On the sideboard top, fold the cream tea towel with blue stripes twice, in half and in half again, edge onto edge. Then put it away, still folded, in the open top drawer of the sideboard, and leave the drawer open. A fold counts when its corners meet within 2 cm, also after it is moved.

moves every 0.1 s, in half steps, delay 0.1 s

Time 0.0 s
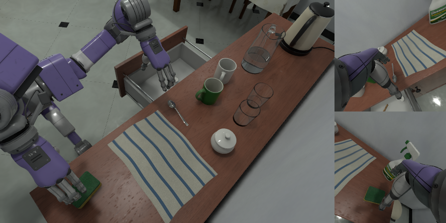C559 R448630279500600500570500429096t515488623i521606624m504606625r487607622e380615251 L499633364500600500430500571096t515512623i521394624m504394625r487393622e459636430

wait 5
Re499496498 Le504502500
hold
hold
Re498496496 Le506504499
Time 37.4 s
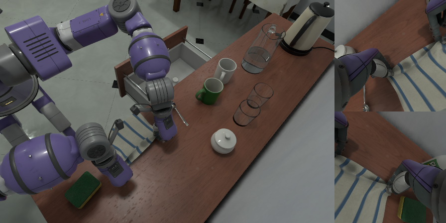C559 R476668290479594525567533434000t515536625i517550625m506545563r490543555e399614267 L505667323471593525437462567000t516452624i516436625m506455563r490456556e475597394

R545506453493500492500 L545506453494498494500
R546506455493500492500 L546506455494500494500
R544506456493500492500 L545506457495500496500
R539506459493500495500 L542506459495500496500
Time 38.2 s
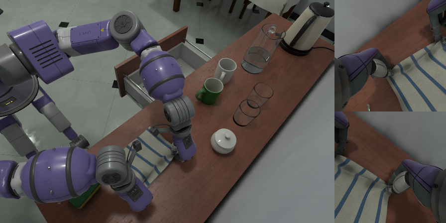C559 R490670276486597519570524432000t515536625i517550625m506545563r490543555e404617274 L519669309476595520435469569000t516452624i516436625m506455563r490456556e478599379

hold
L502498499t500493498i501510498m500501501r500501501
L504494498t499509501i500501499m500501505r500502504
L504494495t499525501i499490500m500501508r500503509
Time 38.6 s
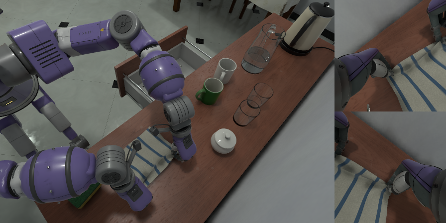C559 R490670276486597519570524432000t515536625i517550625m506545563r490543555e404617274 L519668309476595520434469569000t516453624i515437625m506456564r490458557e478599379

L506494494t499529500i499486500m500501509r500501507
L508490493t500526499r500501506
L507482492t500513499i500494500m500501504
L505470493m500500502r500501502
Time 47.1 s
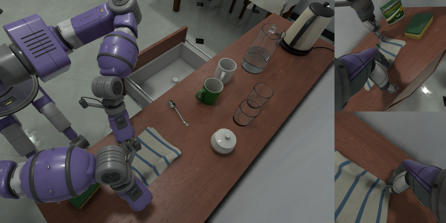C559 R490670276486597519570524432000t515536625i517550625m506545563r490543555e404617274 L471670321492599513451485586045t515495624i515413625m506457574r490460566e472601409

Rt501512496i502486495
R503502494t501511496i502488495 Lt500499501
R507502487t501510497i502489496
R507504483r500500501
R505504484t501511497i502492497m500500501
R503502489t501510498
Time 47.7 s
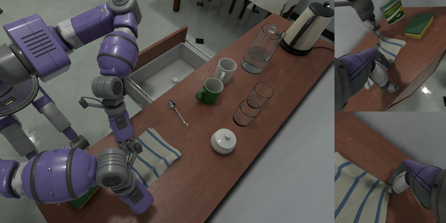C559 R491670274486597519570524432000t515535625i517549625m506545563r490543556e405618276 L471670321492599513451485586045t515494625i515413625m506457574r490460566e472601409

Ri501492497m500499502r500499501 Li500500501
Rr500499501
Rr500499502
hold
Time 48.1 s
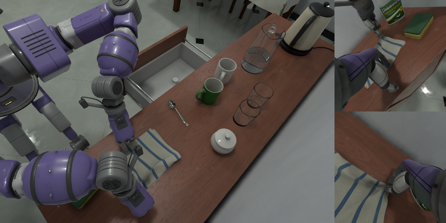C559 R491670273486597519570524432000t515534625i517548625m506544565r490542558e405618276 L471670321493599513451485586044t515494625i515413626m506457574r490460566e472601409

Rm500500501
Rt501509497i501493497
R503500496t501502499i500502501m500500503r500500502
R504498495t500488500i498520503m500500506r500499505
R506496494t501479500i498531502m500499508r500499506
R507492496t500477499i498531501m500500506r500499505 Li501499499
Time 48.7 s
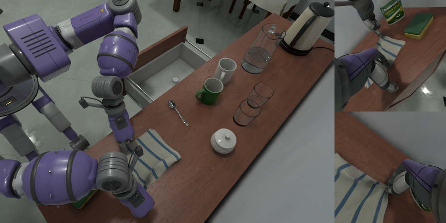C559 R492670272486597519570524432013t515525625i516563628m506544571r490541563e406618277 L471670321493599513451485586044t515494625i515413626m506457574r490460566e472601409

R506488494t500486499i499520497r500499503
R508482493i500509498m500500501
R506470494i500502499r500500501
R505462497
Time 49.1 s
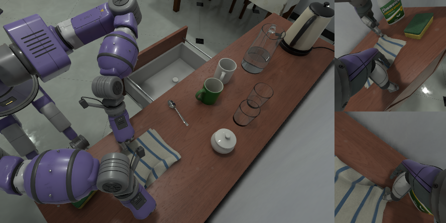C559 R493666271486597519570524432037t515511624i515582626m506544574r490540566e407617281 L471671321492599513451485586045t515494625i515412625m506457574r490460566e472601409

R493468504496498497500
R480480513492494493500
R467490515491492491500
R465492519493492490500 L499502498i500500501
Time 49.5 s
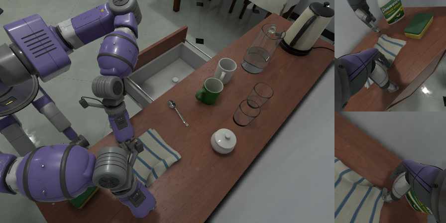C559 R490661272489598514573517434037t515511624i515582626m506543574r490540566e402612272 L471671321492599513451485586045t515494625i515412625m506457574r490460566e472601409

R456492528489490488500
R442492536484484483500
R430502542482480480500
R424518548481480478500 Li500499500
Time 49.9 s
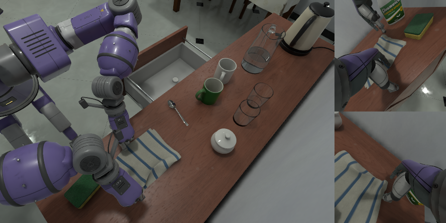C559 R481659278499600504579504439037t515511624i515582626m506543574r490540566e391607258 L471670321492599513451485586044t515494625i515413626m506457574r490460566e472601409

R430528547482482480500
R438532540484484483500
R460522526490488490500
R483510514
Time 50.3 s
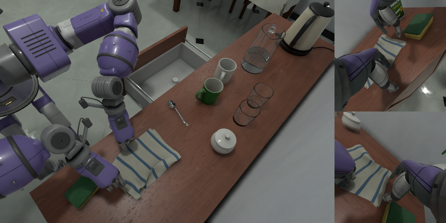C559 R468664286513599493585485449037t515511624i515582626m506543574r490540566e384607252 L470670321492599513451485586044t515494625i515413626m506457574r490460566e472601409

hold
R500502500
hold
Li500499499
hold
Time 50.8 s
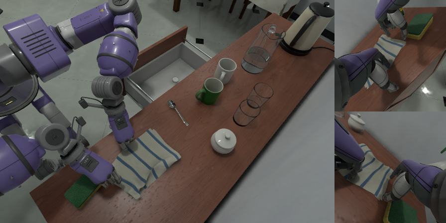C559 R466665287514599492586484451037t515511624i515582626m506543574r490540566e384607252 L471670321493599513451485586044t515494625i515413626m506457574r490460566e472601409

R499510503
R496526505
R495532507
R497526504
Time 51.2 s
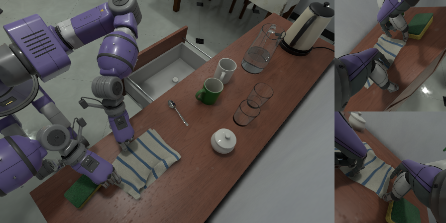C559 R466669287514599492586484451037t515511624i515582626m506543574r490540566e384609252 L470671321492599513451485586044t515494625i515412625m506457574r490460566e472601409

R500516500 Li500499501
R500508500
hold
hold
L501504502i501499500
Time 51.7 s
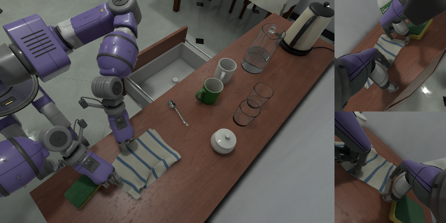C559 R466671288514599492586484451036t515511624i515582626m506543574r490540566e385610252 L470670321492599513451485586044t515494625i515413626m506457574r490460566e472601409

Rt501500500 L503504505
L507504508
L509504509
L510504510
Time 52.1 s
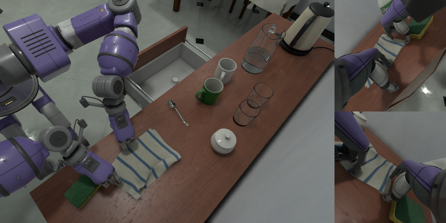C559 R466671288513599492586485451036t515511624i515582626m506543574r490540566e385610252 L472670322492599513451485586045t515494625i516411626m506457574r490460566e471602411

Li499501500
hold
Rt501500501
hold
Li499502500
hold
R502502499
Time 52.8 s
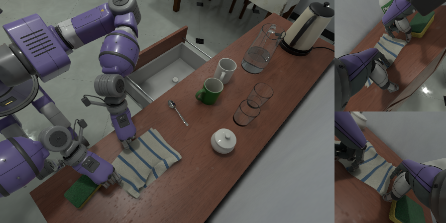C559 R466671288513599492586485451036t515511625i515582626m506543574r490540566e385610252 L472670323493599513451485586045t515494625i515412625m506457574r490460566e471603412

R504482495
R513460491t501500500
R532458478498502496500
R553472467497504495500
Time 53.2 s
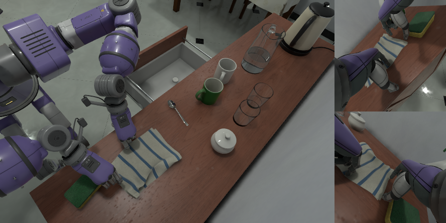C559 R470664284515599491585483450036t516511625i515582626m506543574r490540566e384608252 L472670323493599513451485586045t515494625i515412625m506457574r490460566e471603412

R565486460495504496500t500500499 Li500502500
R570492458494504494500
R572494457496504493500
R570498458496504493500t499500500
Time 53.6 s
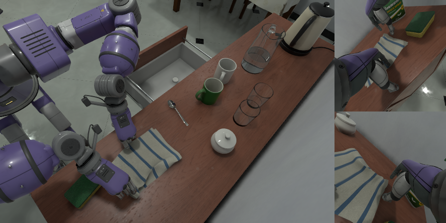C559 R485662275518598488583479448036t516511624i515582626m506543574r490540566e389609256 L472670323493599513451485586044t515494625i515413625m506457574r490460566e471603412

R561508462496504493500 Li500501500
R547520470
R528528480498502496500
R513528491
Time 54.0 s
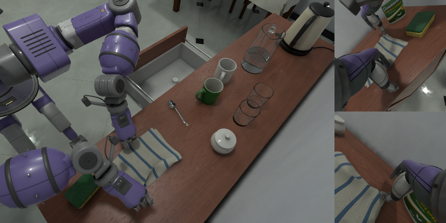C559 R493666270520597487581476447036t515512624i515582626m506543574r490540566e394614260 L472671323493599513451485586044t515494625i515413625m506457574r490460566e471603412

R504524495
R504518498
hold
R502500499 Li500500501
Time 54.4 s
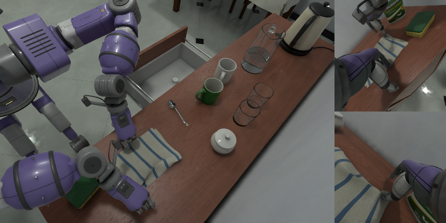C559 R494669270520597486581476447036t515512624i515582626m506543574r490540566e395616260 L472671323493599513451485586044t515494625i515413625m506457574r490460566e471603412

R501478502
R505460509
R518462529e516494521
R530478547e527520533 Li501500500
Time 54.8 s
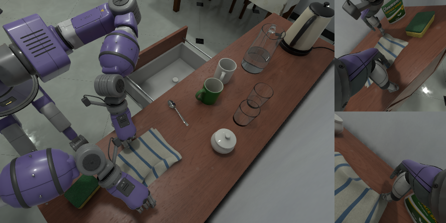C559 R495663272521597486581475447036t515512624i515582626m506543574r490540566e396614262 L472670323493599513451485586044t515494625i515413626m506457574r490460566e471603412

R533504544e531538536 L501504502
R526524527e522534529
R515530510 Li500500499
R507526501
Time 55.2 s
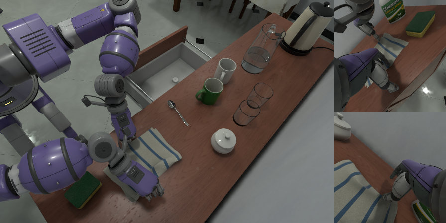C559 R501666278520597486581476447036t515512624i515582626m506543574r490540566e401620268 L472670323493599513451485586044t515494625i515413626m506457574r490460566e471603412

R505522497
R505516497e497520499
hold
R500500500
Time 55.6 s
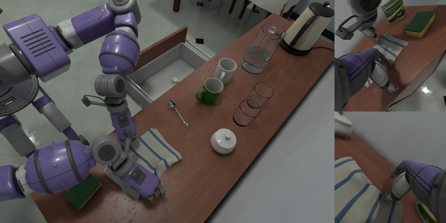C559 R501669278520597487581476447036t515512624i515582626m506543574r490540566e401624269 L472671323492599513451485586045t515494625i515412625m506457574r490460566e471603412

R501478502e497498499
R505460509 Li500501501
R514462531
R526478552
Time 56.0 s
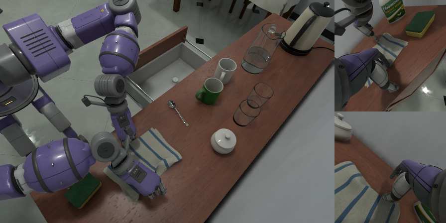C559 R503663280520597486581476447036t515512624i515582626m506543574r490540566e402622271 L472670323493599513451485586044t515494625i515412625m506457574r490460566e471603412

R529502550
R524522532
R516530512
R507526501
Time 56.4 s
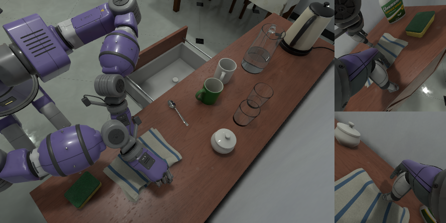C559 R507666288520597486581476447036t515512624i515582626m506543574r490540566e407623280 L472670323493599513451485586044t515494625i515413626m506457574r490460566e471603412

R503522496
R503516496
R504508498
R501500497
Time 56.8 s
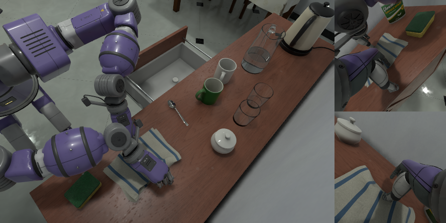C559 R508669288520597486581476447036t515511624i515582626m506543574r490540566e407625280 L472670323493599513451485586044t515494625i515412626m506457574r490460566e471603412

R493474495
R480448488
R457442475
R438456465
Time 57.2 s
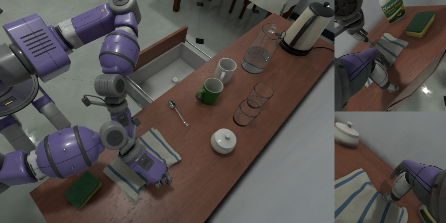C559 R504661285521597486581475447036t515511624i515582626m506543574r490540566e404620274 L472670323493599513451485586044t515494625i515413626m506457574r490460566e471603412

R433466461
R444474469
R465484482
hold
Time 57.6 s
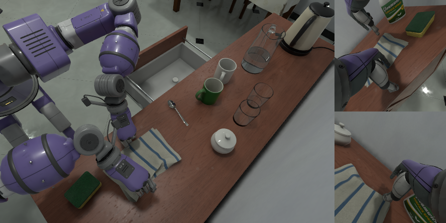C559 R492655279521597486581475447036t515511624i515582626m506543574r490540566e396616262 L472670323493599513451485586044t515494625i515413626m506457574r490460566e471603412

Li501500499
hold
hold
hold
R494500501502494504500 L503476501i500505501
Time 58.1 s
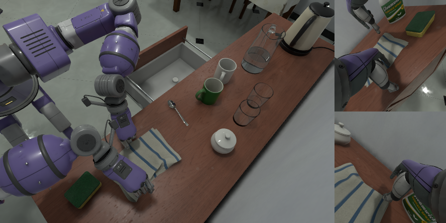C559 R492655279520597486581475447036t515511624i515582626m506543574r490540566e396616262 L472671323492599513451485586045t515494625i515412625m506457574r490460566e471603412

R487502505502486508500 L510452501500500500500t500497500i500506501
R480502518502478512500 L534450504493498495500
R473504535504474516500 L562468510486496491500
R472506545505474518500 L582484513483496489500t500498500
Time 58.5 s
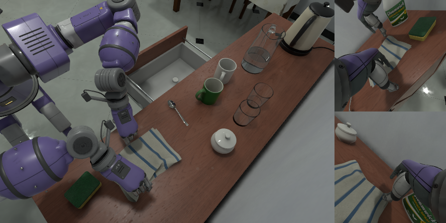C559 R489656281515598490588482456036t515511624i515582626m506543574r490540566e393615259 L477663324495599510450489586040t515491625i515418625m506457574r490460566e469605417

R470508550506472520500 L591492512480496488500t500498500
R472510554506472520500 L591498512479494486500t500502500i500501500
R474510557506472520500 L587502514479494486500t500493499i500509499m500500499r500500499
R480514568505472518500 L567504510485496490500t500499500i499500500m499500500r500499500
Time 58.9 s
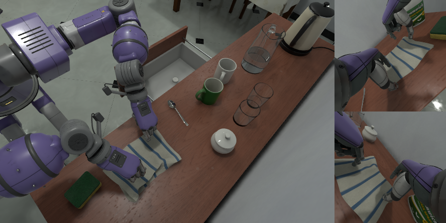C559 R482658292503600495597496474036t515511624i515582626m506543574r490540566e394615260 L496661326503600495447506584038t515491625i515419625m506457574r490460566e467615424

R485518574504474516500 L544508506492498493500t500494500i500505500m500500499
R491522580504476516500 L530512502493498495500t500502500i500495500m500500501r500500501
R495522580504478516500 L522514502494498497500
R498522581503478514500 L519514501496498497500
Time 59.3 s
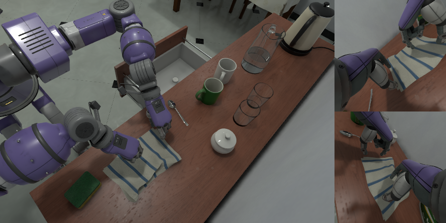C559 R479662308492600498599508492036t515511624i515582626m506543574r490540566e399616266 L505663327507599488446514583033t515487625i515421625m506457574r490460566e466618425

R499524578505480513500 L516516500496498497500i500498500
R498530556503486510500 L513524500496500497500
R498534530503492505500 L510532501
R499530512501496502500 L504530500499500498500
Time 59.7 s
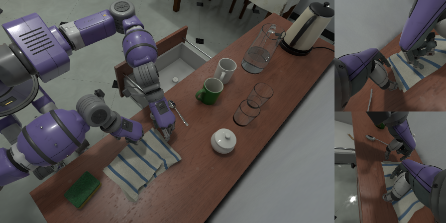C559 R478667322484599498599516505036t515511624i515582626m506543574r490540566e404620273 L508667327509599486446517582037t515489624i515418625m506457575r490460566e467618424

R501520502 L502522499
R500512500
L500506500
L500506500
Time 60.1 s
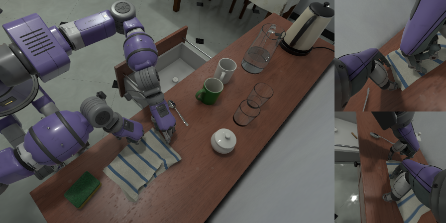C559 R478671323484599499598516506036t515511624i515582626m506543574r490540566e404621273 L509670327510598485446517582037t515489624i515418625m506457575r490460566e467618424

hold
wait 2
R502504499 Lt501500500
R507504501
R512504501i500501499
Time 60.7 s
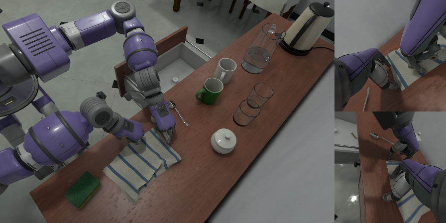C559 R479671323484599499598516506035t515511624i515580626m506543574r490540566e404621274 L509670327510599486446517582037t514489624i515418625m506457575r490460566e467618424

R514504501
R515504503i500504500
hold
R504502500i500504501
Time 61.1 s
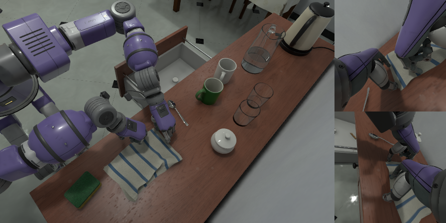C559 R481671323484599499598516506035t515511624i515580625m506543574r490540566e405621276 L509671327510599486446517582037t515489624i515418625m506457575r490460566e467618424

Ri500505500 Lt502500501
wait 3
R504504498i501503501 Lt502500500
R505502497
R504502495
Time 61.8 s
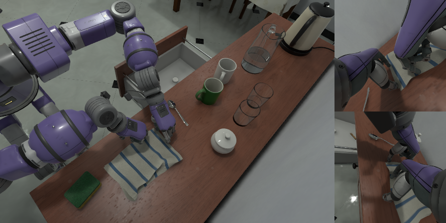C559 R482671323484599499599516506036t515512624i515582625m506543574r490540566e405621276 L509670327510599486446517582037t515489625i515418625m506457575r490460566e467618424

R504504495i500504500
L501498502
L501490502
L503478501
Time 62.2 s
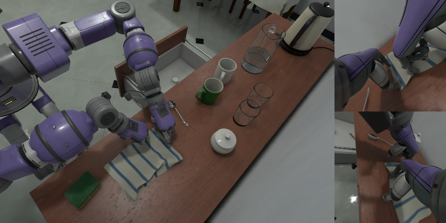C559 R482671323484599499599516506036t515511624i516582625m506543574r490540566e405621276 L509670327509599486446517582037t516488625i515418625m506457575r490460566e467619424

R501502497i499504500 L503470501t499500500
R501492497 L504472498
R499478498 L506476494
R495460491499504498500i499500500 L514478483
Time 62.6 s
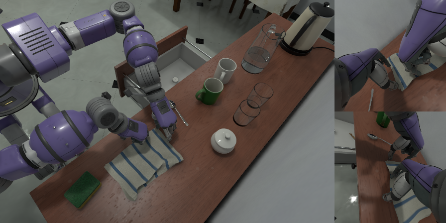C559 R482669322484599499598516506038t515511624i515586625m506543574r490540566e405620276 L510664327510598486446517582037t516489625i515418625m506457575r490460566e467617424

R490452481498510496500i500497500 L522478472500498500500e517464468
R487462468496520493500 L522484465500496500500
R489478463497530490500 L521492464501496502500
R490492460496534488500 L519496467500496500500
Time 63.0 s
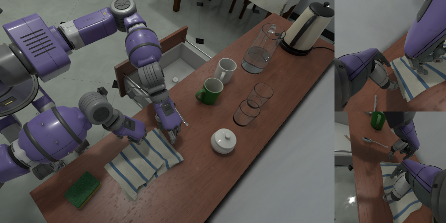C559 R480661318487599498599513496037t515511624i515583625m506543574r490540566e403615272 L513661321510599486444517581037t515488625i515418625m506457575r490460566e470609417

R491498462496536488500 L516498466500496500500
R492500464494536489500 L515500469500496500500
R492498464494536489500 L515500469500496500500
R492500464494534489500 L515500469500496500500
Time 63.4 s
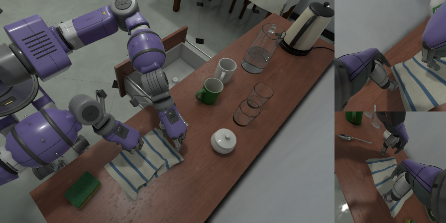C559 R479661310495600498595504470036t515511624i515583625m506543574r490540566e400613268 L517661314509599487442516580037t515488625i515418625m506457575r490460566e473604409

R492500464496534488500 L514500467500496500500
R492500464496534488500 L515500469502496499500
R492500464494534489500 L515498469500496500500
R492498464494534489500 L515500469501496502500
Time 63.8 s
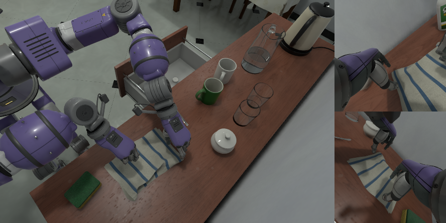C559 R477661302503600495585495448036t515511624i515583625m506543574r490540566e398612266 L520661308510599488440516578037t515489625i515418625m506457575r490460566e475600400

R492498464493536488500 L514500467501494502500
R492500464494536489500 L514500467
R494500467494532489500 L515498469500496500500
R496500480496520493500 L510500481
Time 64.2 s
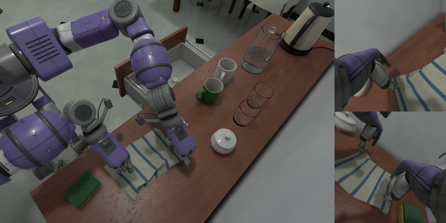C559 R476660294509599489568486428036t515511624i515583625m506543574r490540566e398611266 L523661301509599489437514576037t515489625i515418625m506457575r490460566e476598392

R498500492 L503500494
hold
hold
hold
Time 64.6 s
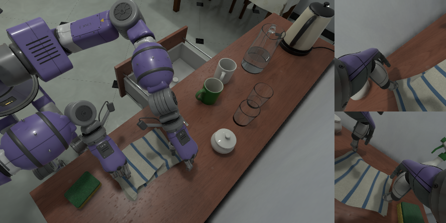C559 R476660292511599487563483424036t515511624i515583625m506543574r490540566e398611266 L524660299509599489436514576037t515489625i515418625m506457575r490460566e476598391

R500522500e504522500 L500520500
R500542500e505542497 L501540502
R500546500e502542495 L501546502
R500534500e501528497 L500536500
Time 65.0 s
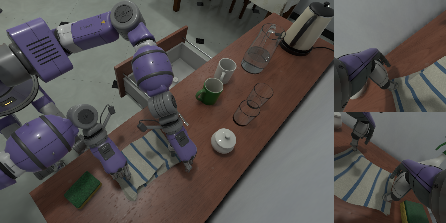C559 R476667292511599488564484425036t515511624i515583625m506543574r490540566e399617266 L524667299509599489436514576037t515488625i515418625m506457575r490460566e477600390

R498526501 L498526501
R500522500 L500520500
L502512499
hold
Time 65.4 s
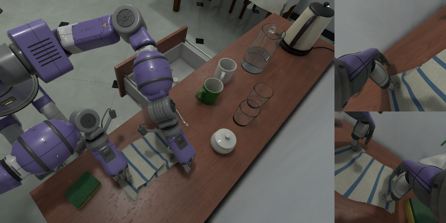C559 R476670292511599488563484424036t514511624i515583625m506543574r490540566e399620266 L524670299509599488436515576037t515489625i515418625m506457575r490460566e478601389

hold
hold
R505504479500504500500t501500500 L495504521502504499500
R509504461497508499500 L489504542501508497500
R516502453496510497500e496514493 L483502552499510498500
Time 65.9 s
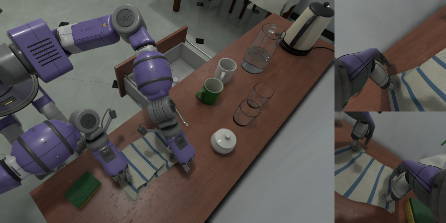C559 R476670290510599488562484423037t515511624i515583625m506543574r490540566e399620265 L523671302509599489438514577035t515487625i515418625m506457575r490460566e477601393

R520502453496510497500e497526495 L476504552500510500500
R524502455496510497500e504520503 L471504547501510502500t499503499
R527502458496510497500 L466504543501510502500
R534502466496510497500 L460504540500510500500t499504500
